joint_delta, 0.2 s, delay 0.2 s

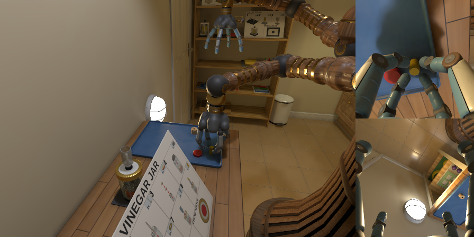R joints 55 109 -79 94 110 -99 -48, 688 -320 359, 0 0 -100, 0 100 0, 195, tips 0 -110 179, 109 0 179, 0 109 179, -109 0 179. L joints -62 81 98 129 -78 -90 -22, 521 239 44, 0 0 -100, -69 -72 0, 33, tips 0 26 179, 26 0 179, 0 -26 179, -26 0 179. Torso joints 316. Base. Camera 299 912 586, 44 -75 -50, -87 -50 -2

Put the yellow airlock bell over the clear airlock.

Rt500500500m500500500r500500500 L499500500500500501501485t500492500i493500500m500509500r509500500 B500500500
